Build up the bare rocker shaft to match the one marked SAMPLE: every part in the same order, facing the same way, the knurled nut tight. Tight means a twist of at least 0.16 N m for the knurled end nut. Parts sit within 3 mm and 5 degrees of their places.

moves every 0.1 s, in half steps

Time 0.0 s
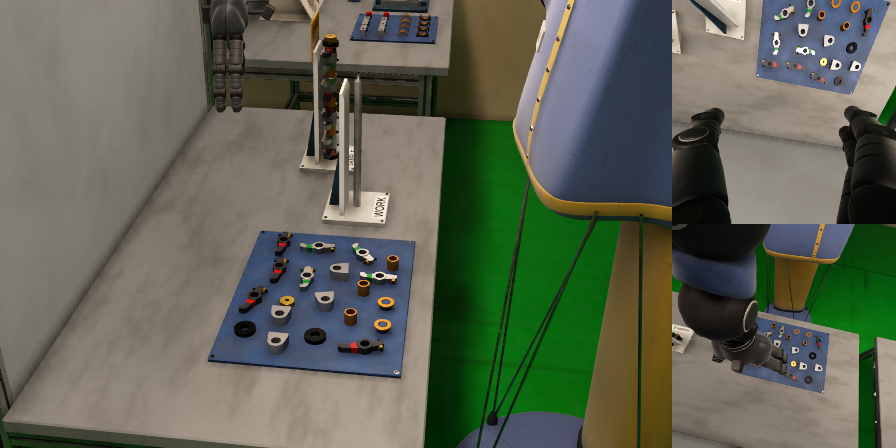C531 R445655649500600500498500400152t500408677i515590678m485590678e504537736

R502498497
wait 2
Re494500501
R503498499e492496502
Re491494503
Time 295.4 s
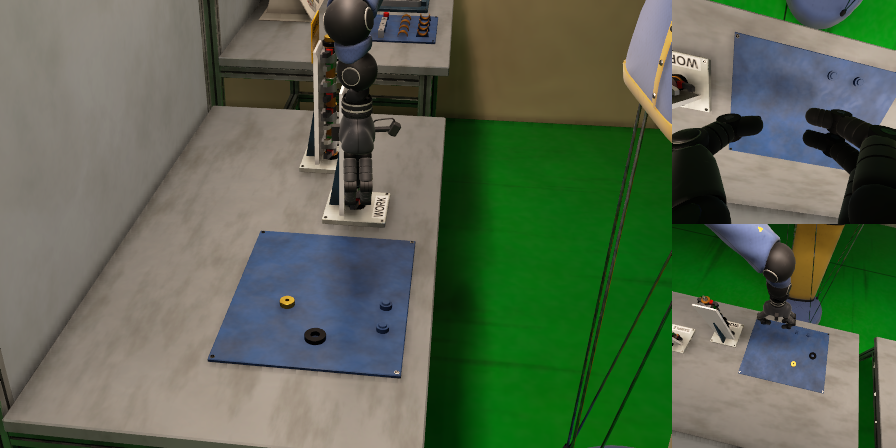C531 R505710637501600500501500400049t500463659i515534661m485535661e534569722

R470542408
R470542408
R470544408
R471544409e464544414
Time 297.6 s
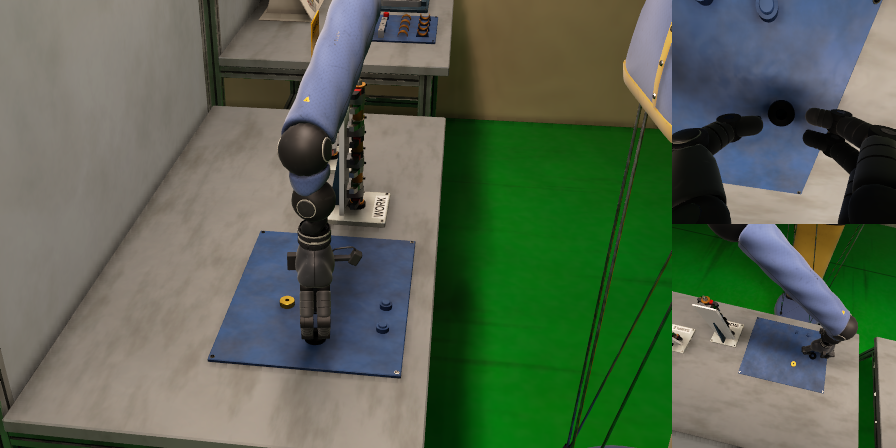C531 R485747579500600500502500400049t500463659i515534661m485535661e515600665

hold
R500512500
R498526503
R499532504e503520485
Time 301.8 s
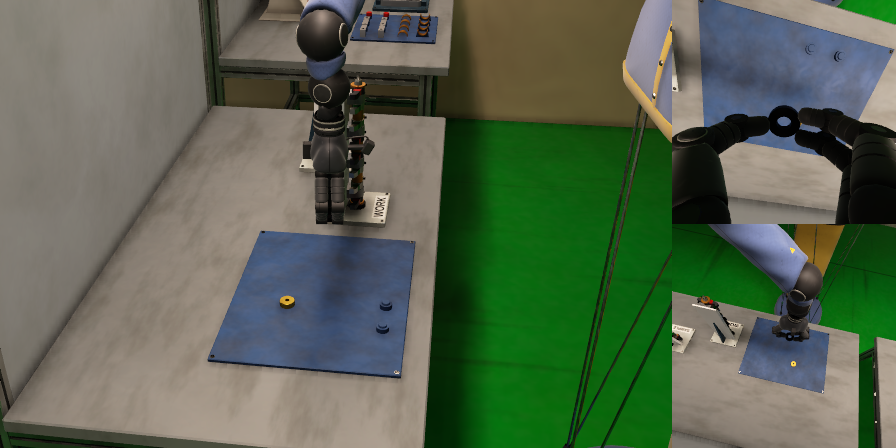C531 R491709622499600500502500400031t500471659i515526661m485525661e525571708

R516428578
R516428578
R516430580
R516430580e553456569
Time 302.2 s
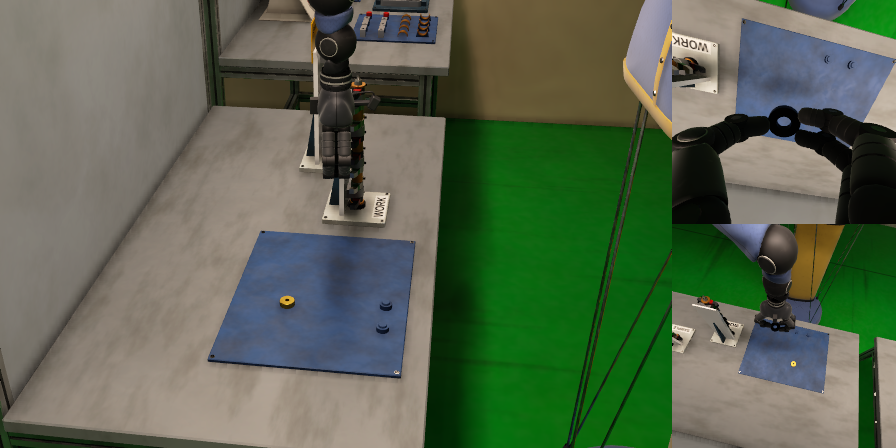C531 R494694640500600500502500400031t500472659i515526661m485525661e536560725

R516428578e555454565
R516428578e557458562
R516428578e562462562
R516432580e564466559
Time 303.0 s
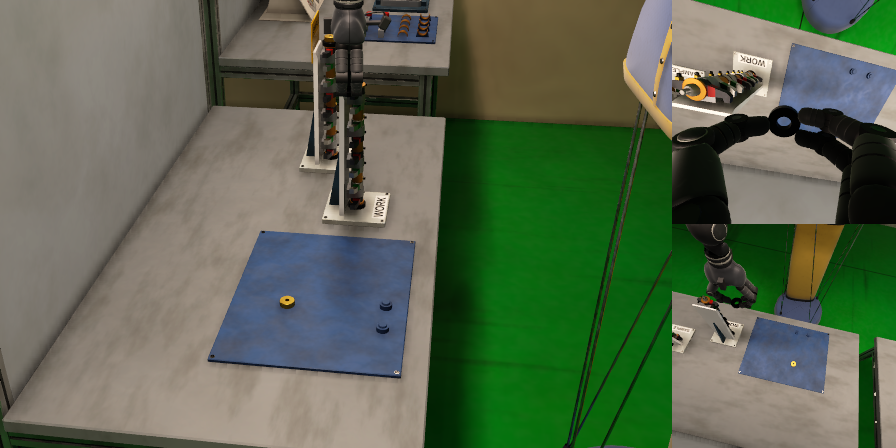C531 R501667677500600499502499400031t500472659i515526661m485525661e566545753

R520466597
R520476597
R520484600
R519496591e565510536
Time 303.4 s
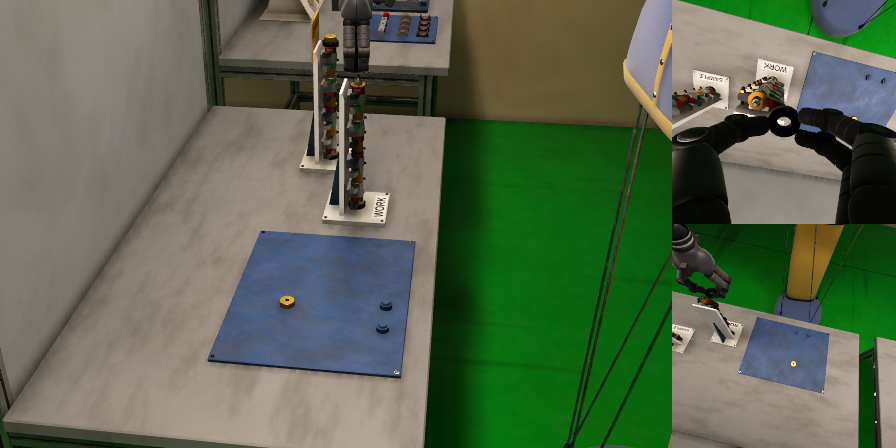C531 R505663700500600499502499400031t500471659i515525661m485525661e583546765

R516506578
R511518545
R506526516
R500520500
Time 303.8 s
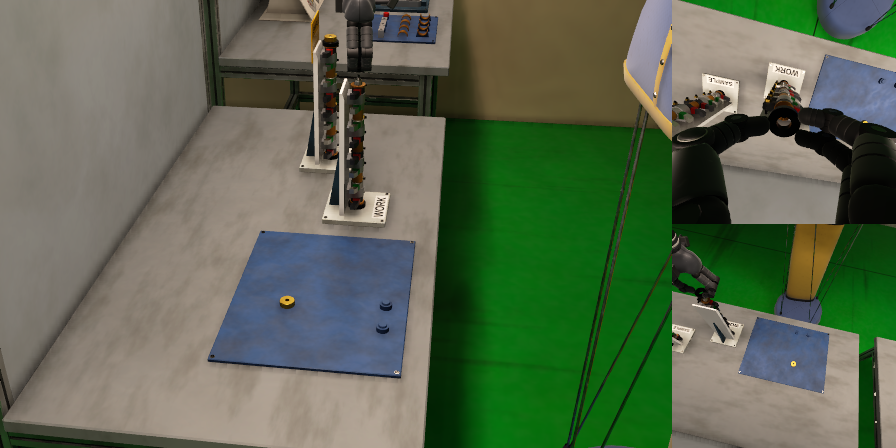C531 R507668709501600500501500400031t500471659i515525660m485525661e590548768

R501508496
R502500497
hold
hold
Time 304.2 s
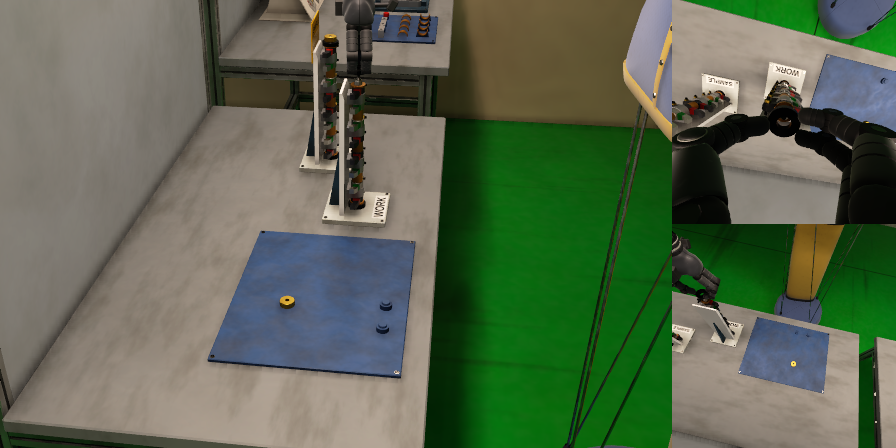C531 R507669709500600500501500400031t500471659i515525660m485525661e590549768

hold
R502496497
hold
hold
R503494495
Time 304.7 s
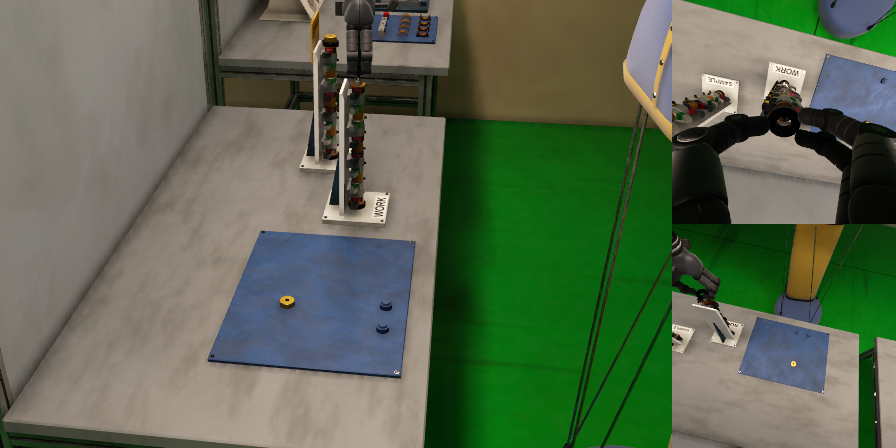C531 R507669709500600500501500400031t500471659i515525660m485525661e590549768

hold
hold
hold
R501508498
R501518498
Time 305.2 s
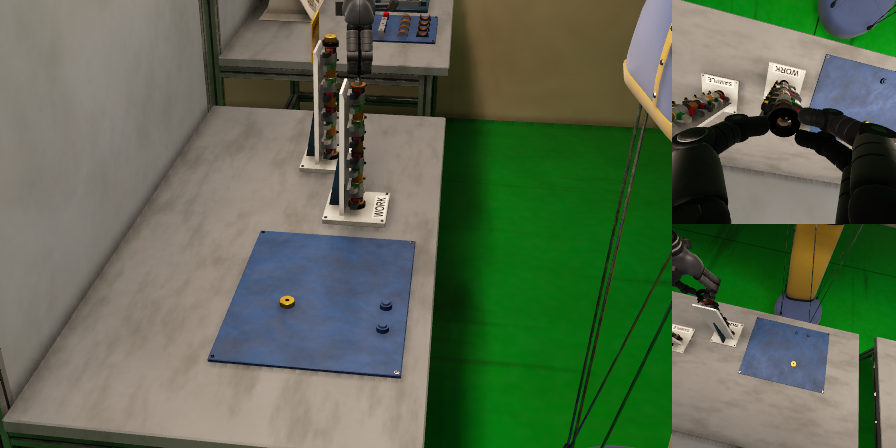C531 R507670708500600500501500400031t500471659i515525660m485525661e590549768

R503520499
R503518499
R504516498
R502514497
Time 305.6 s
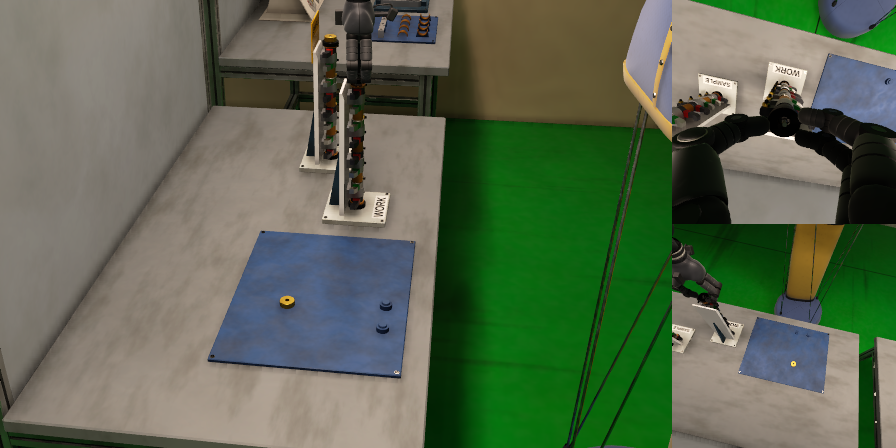C531 R506674709500600500501500400031t500471659i515525660m485525661e589551768

R502506497
hold
hold
Rt500510495i500492497m500492497
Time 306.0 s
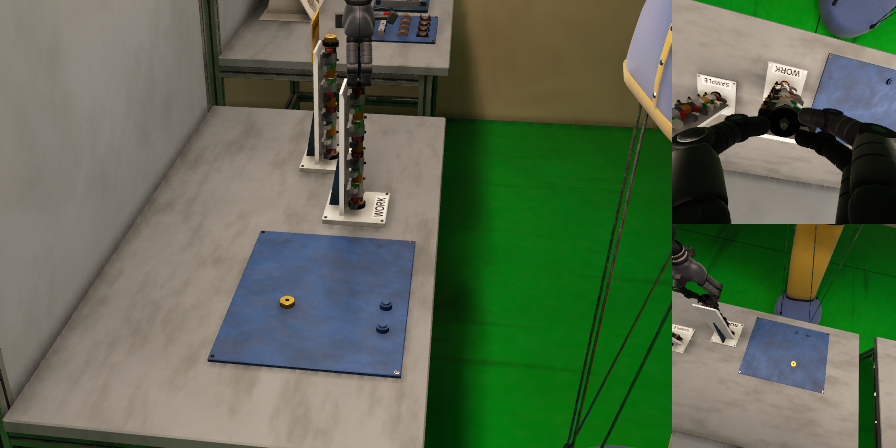C531 R507676709500600500501500400031t500471659i515525660m485525661e588551768

Rt500504498i500497499m500497499
Rt500499500i500501500m500501500
Rt500498500i500502500m500502500
Rt500496500i500504500m500504500
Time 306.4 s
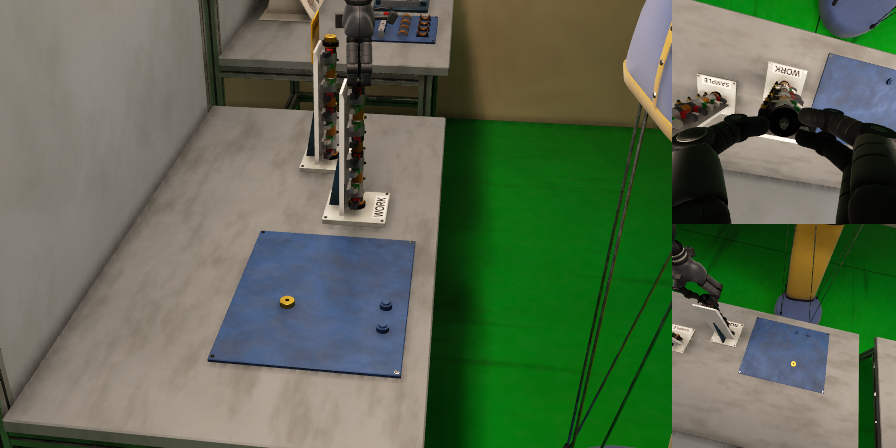C531 R507676709500600500501500400032t500471659i515526661m485525661e589551768

Rt500494500i500506500m500507500
Rt500494500i500507500m500508500
Rm500506499
Ri500503499
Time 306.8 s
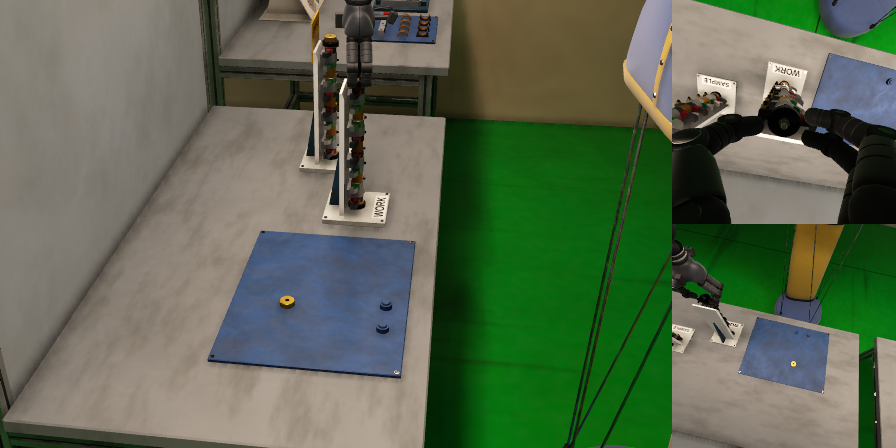C531 R507676709500600500501500400047t500464659i515534661m485534660e589551768

hold
hold
R517492497t500504499i500497500m500496500e509494504
R533488498t500501500i500499500m500499500
R550482497t500503499i500497499m500497499
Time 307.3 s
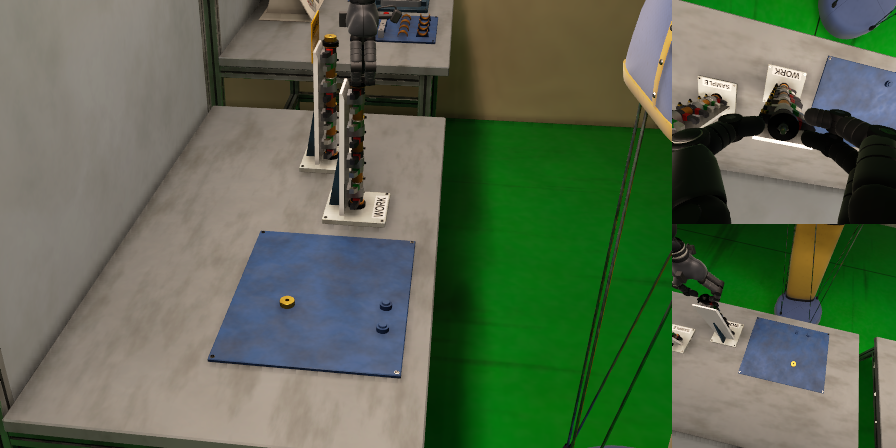C531 R510675708500600500502500400044t500466659i515532660m485532660e591550769

R556482492t500502500i500499500m500499500
R548498467500492500500t500505499i500498500m500498500
R532520437500484500500t500501500
R509536417500480500500e439502472
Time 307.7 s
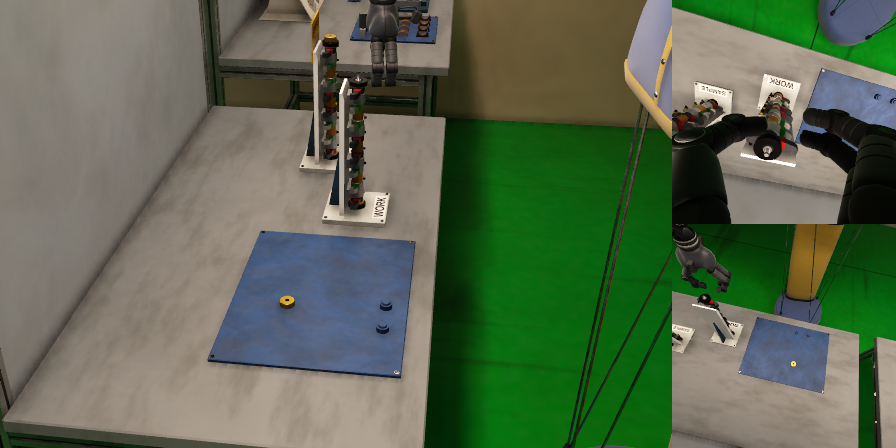C531 R519675702499600500507500400039t500469658i515531660m485531660e593552770

R493546409501478498500
R489550409500478500500
R490550410497478501500
R488548413497476501500e421518450
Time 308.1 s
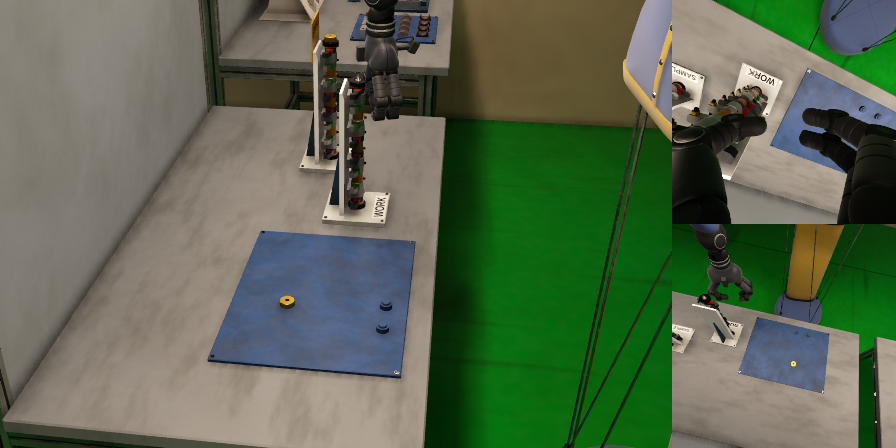C531 R517686685500600501522501402040t500468658i515530660m485530660e575554760

R484548412499474502500
R474548413499472502500
R466550417499470502500
R458550422499466502500e424526433
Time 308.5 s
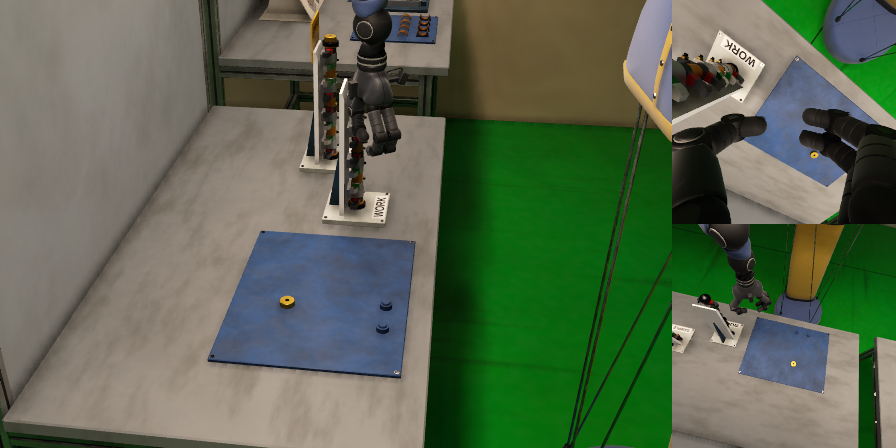C531 R511699664500600501544501410040t500468658i515530660m485530660e555559746

R453550423499462502500
R449548425500460500500
R449548428499460502500
R449548428499460502500e442528425
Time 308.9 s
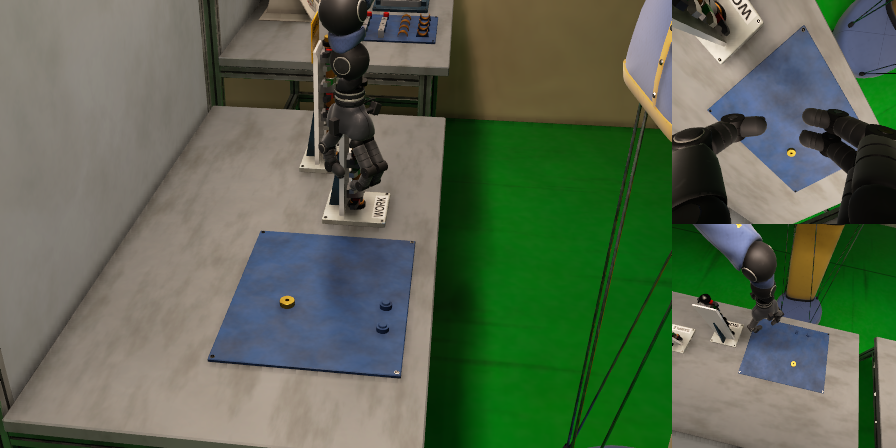C531 R500710647501600501569500427040t500468658i515530660m485530660e539564729

R449550425499460502500e442530418
R447550424499462502500e445530416
R448550427499462502500
R448548427499460502500e461552424
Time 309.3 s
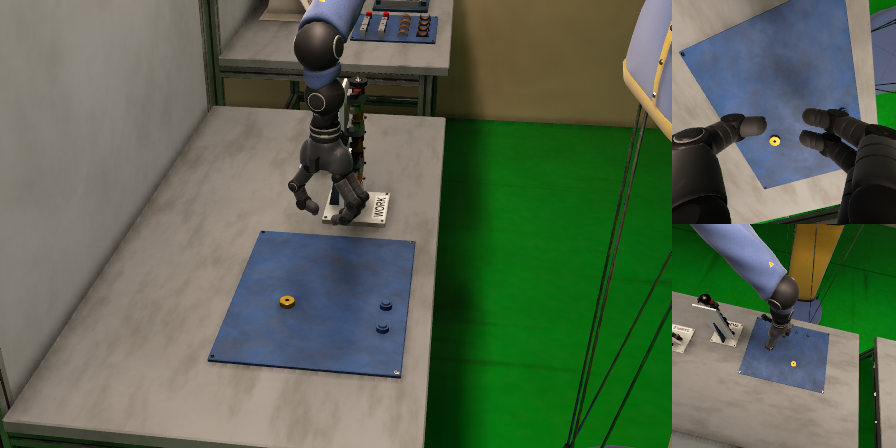C531 R488722631501600500587499451040t500468658i515530660m485530660e526570709

R449550428499460502500e470566430
R449550428501460503500
R448550430501462503500
R454550436499466502500
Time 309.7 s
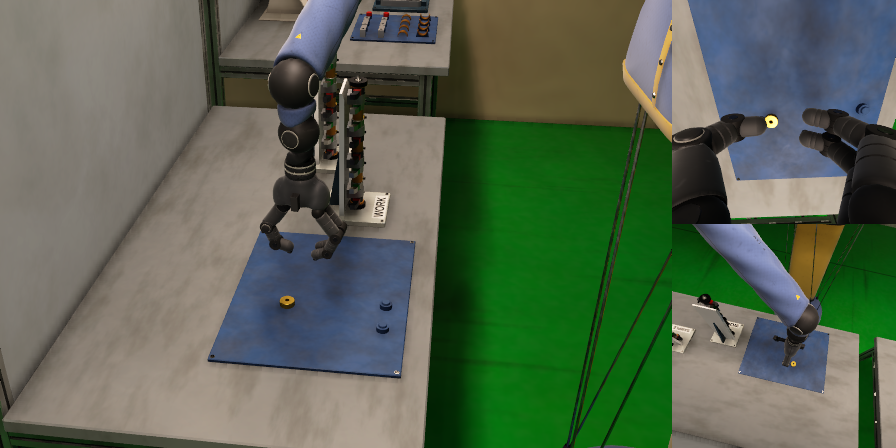C531 R476733615501600501598499479040t500468658i515530660m485530660e518581691

R464550445499472502500
R477546466499482504500
R491542484501492503500
R499528497501498503500
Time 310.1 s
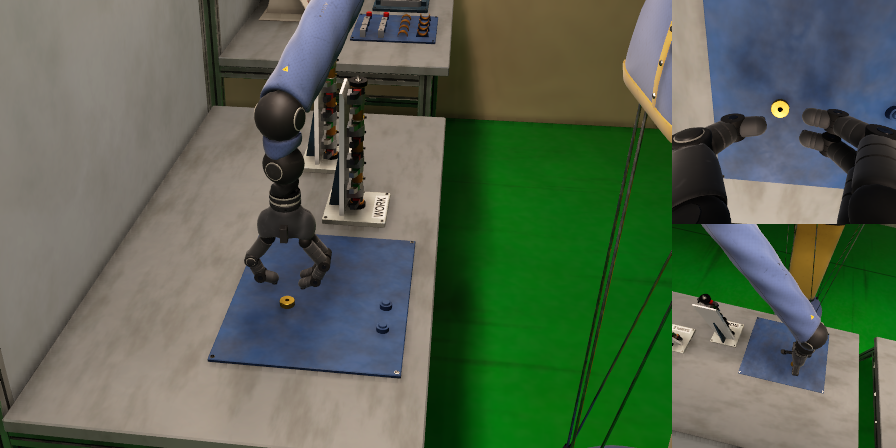C531 R470744607501600501600499494040t500468658i515530660m485530660e516589678

R501514498e506526502
R503504499499500502500e508526510
Re508524510
hold
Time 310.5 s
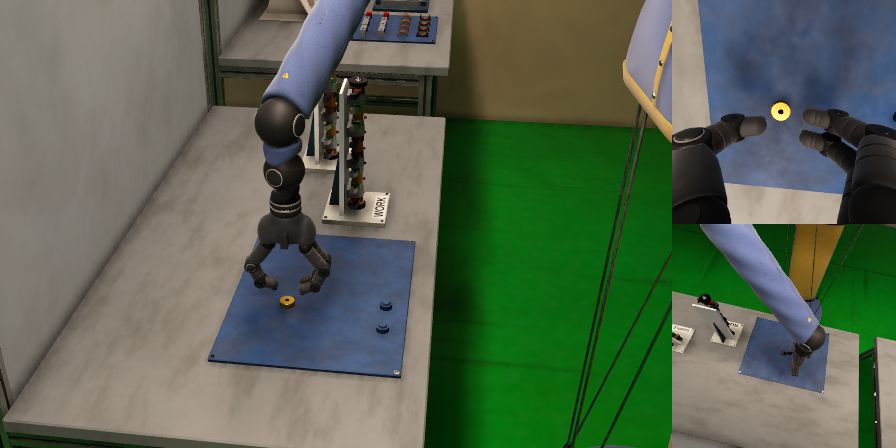C531 R470747607500600500600500494040t500468658i515530660m485530660e517593680

R501498498
R501498498
hold
hold
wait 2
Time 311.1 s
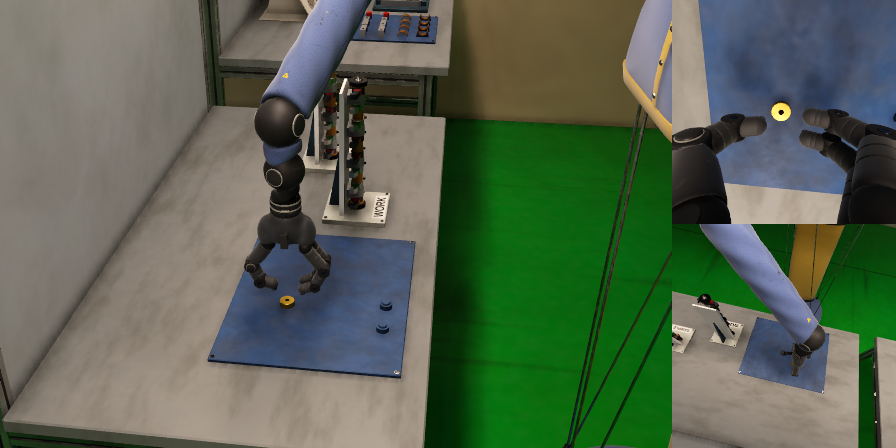C531 R470747607500600500600500494040t500468658i515530660m485530660e517593680

R502498501
hold
hold
hold
R500510500
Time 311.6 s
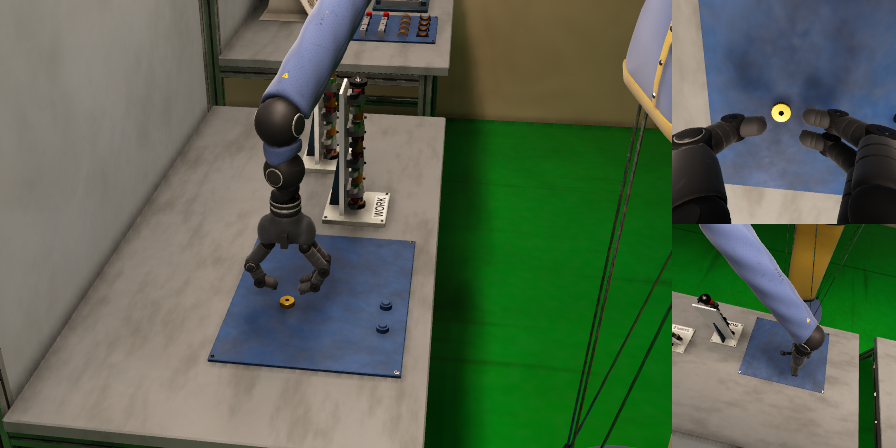C531 R470747608500600500600500494040t500468658i515530660m485530660e517593680

R496524502
R497532501
R498530499
R501522498
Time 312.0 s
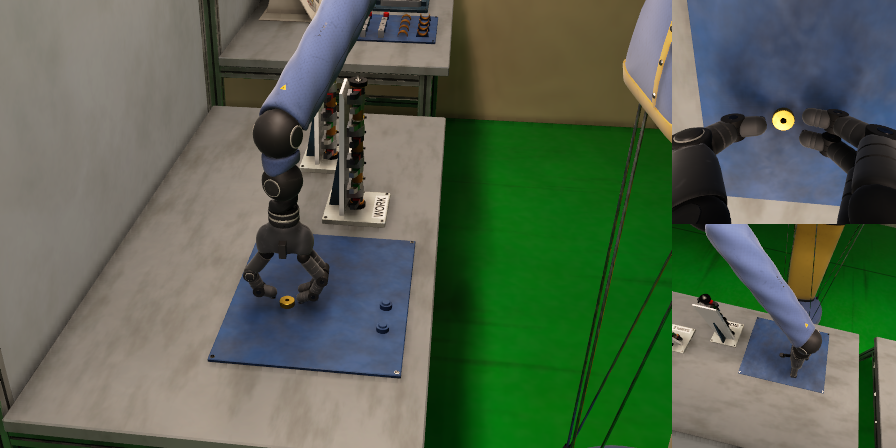C531 R469753608500600500600500494040t500468658i515530660m485530660e518598678

R503514499
hold
hold
R501496498
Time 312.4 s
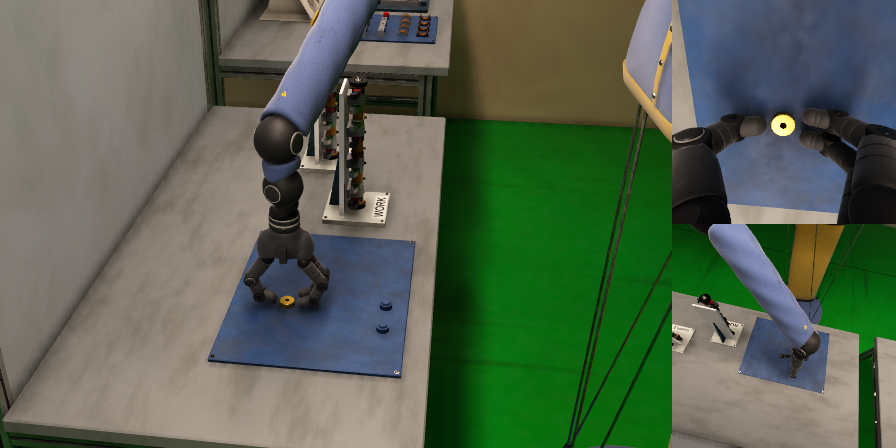C531 R469756608500600500600500494040t500468658i515530660m485530660e518600678

hold
Rt500504500i500496500m500496500
Rt500505500m500495500
Ri500495500
Rt500503500i500496500m500495500
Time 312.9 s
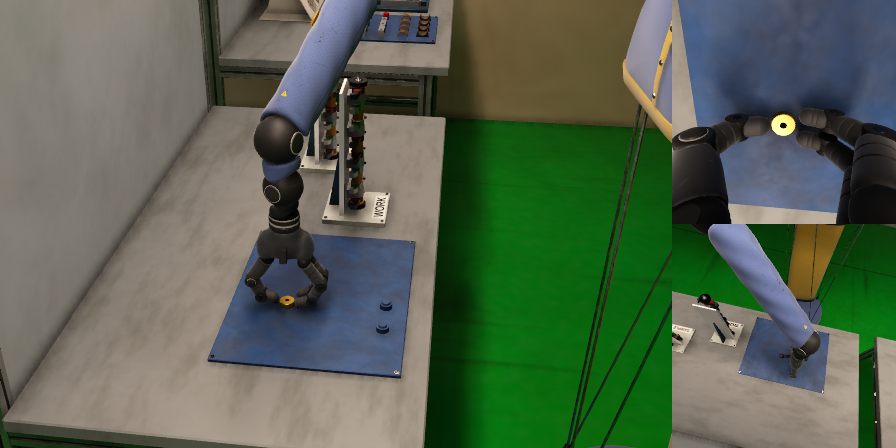C531 R469756608500600500600500494032t500472659i515527660m485526660e518600678

Rt500502500i500496500m500495500
Rt500503500i500496500
Rt500503500i500496500m500495500
Rt500504500i500496500m500495500
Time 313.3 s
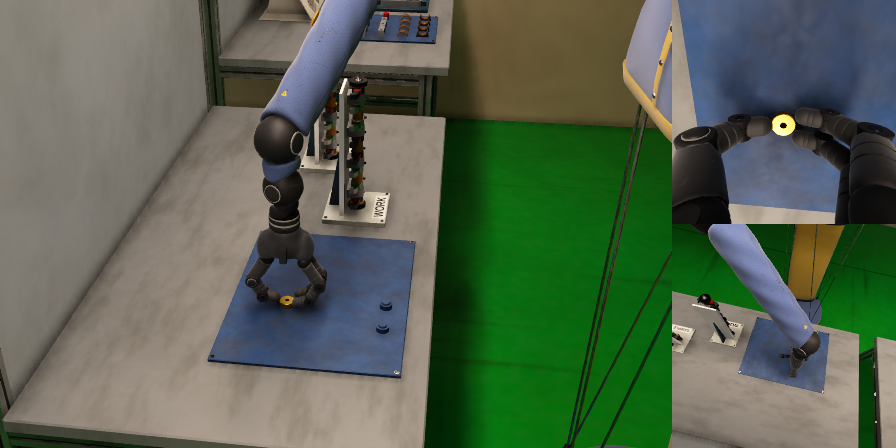C531 R469756608500600500600500494023t500475659i515521660m485520660e518600678

Rt500504500i500496501
Rt500501500i500496501m500499501
Rt500499499i500495500m500501500
Ri500495500
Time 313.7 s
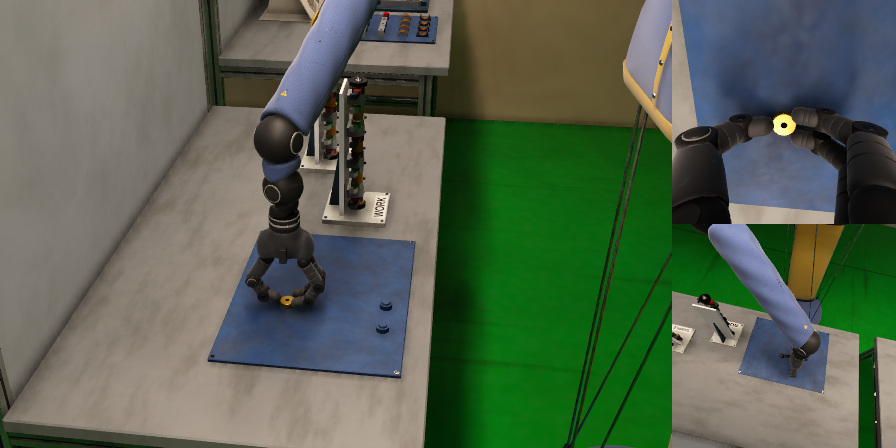C531 R469756608500600500600500494020t500476659i515517661m485519660e518600678

Rt500502499i500499499m500499499
Rt500504499i500499499m500497499
Ri500500499
Ri500499499
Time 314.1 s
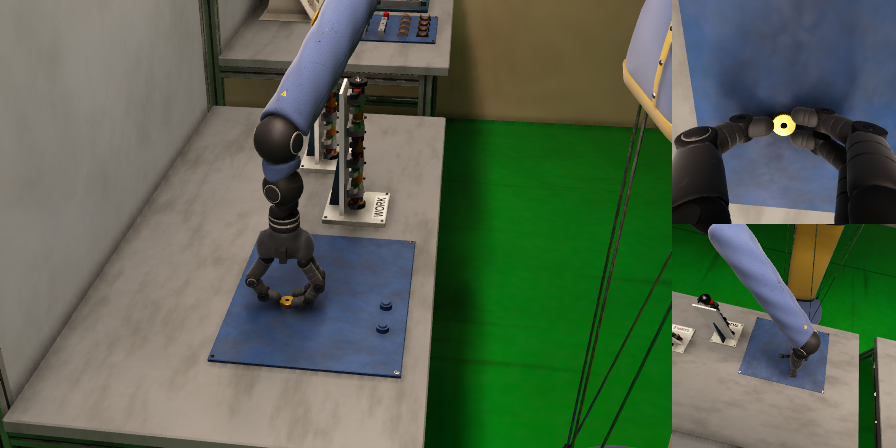C531 R469756608500600500600500494019t500477658i515517660m485519660e518600678

Ri500498499
hold
Rm500497499
hold
R503488499
R503476499
R501462498500498500500
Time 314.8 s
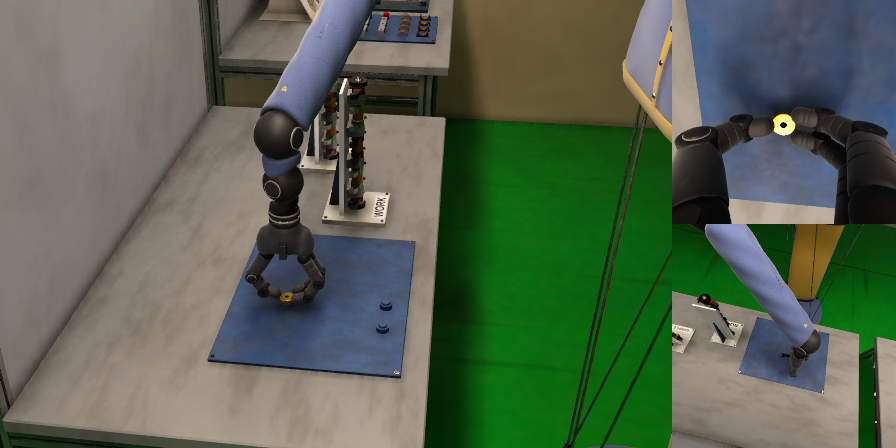C531 R469752608500600500600500494019t500477658i515517660m485519660e518598679

R503450502500496500500i500497499m500497499
R509434518500488500500t500503499
R516420534501476498500e502434544
R522414550501464498500i500497498m500496498e505422554
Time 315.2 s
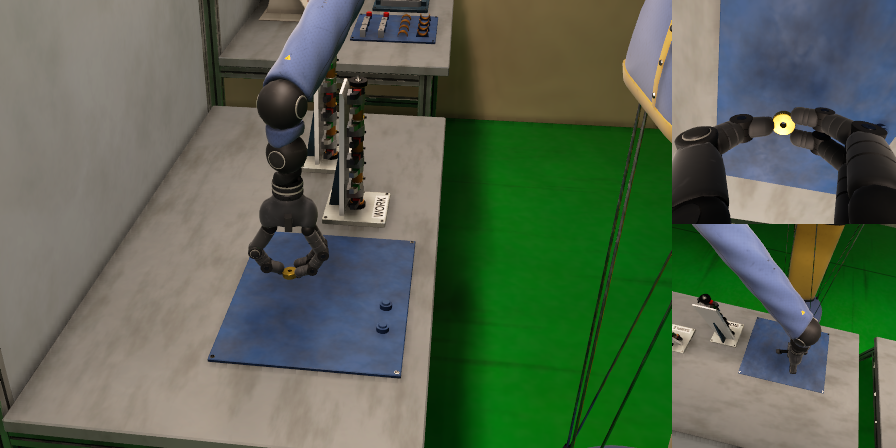C531 R471740612499600500600501504019t500477659i515517661m485519660e518587686

R526414563501456498500t500504499e513422564
R529416569501454498500e526446580
R527414571499452497500e535450585
R529416569499452497500t500504498e532442574
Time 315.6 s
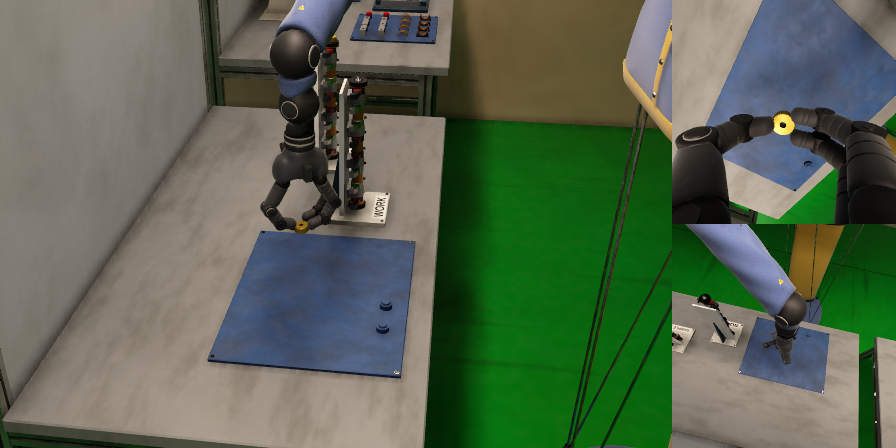C531 R477722627499600500593501537018t500477659i515517660m485518660e523573704

R527414568501452498500e530426563
R528418566501454498500e540448570
R525414567501454498500e549460578
R527416571501452498500e551456572
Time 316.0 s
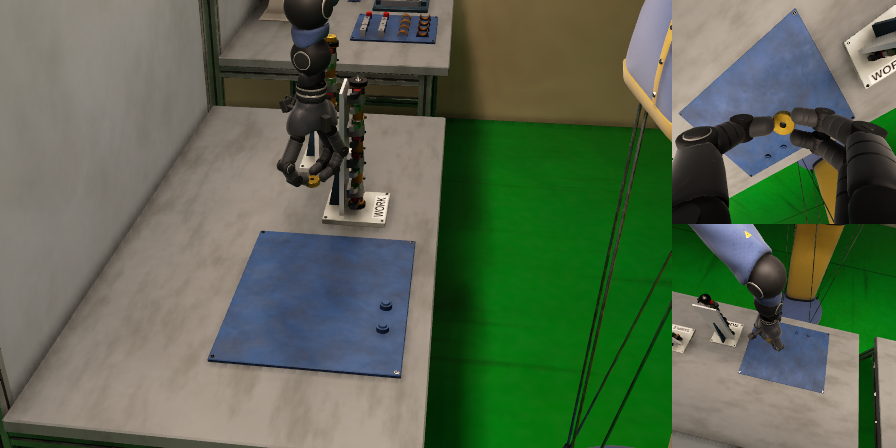C531 R483702644499600500571501571018t500477659i515517660m485518660e532560720

R527416571501452498500
R529416569501454498500
R528416566501454498500
R529416569501452498500
